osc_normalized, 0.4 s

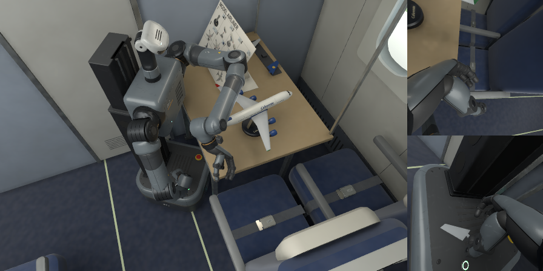R 79 -104 308, -2 2 -100, -73 68 3, 27, tips 18 17 108, 27 76 109, 6 44 75, -13 40 67. L 420 -289 937, 17 -80 -58, -56 -56 61, 50, tips 17 -13 124, 27 -80 124, 6 -80 125, -13 -40 66. Base. Camera 530 -736 1939, -20 51 -84, 96 27 -6

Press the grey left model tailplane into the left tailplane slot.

[0.001, 0.000, -0.253, -0.009, 0.001, -0.001, 0.46, 0.000, 0.000, 0.000, 0.000, 0.000, 0.000, 0.000, 0.000, 0.000, 0.000, 0.000, 0.000, 0.000, 0.000, 0.000, 0.000, 0.000, 0.000, -0.05, 0.000, 0.000, 0.000, 0.000, 0.000, 0.000, 0.000, 0.000, 0.000, 0.000, 0.000, 0.000, 0.000, 0.000, 0.000]
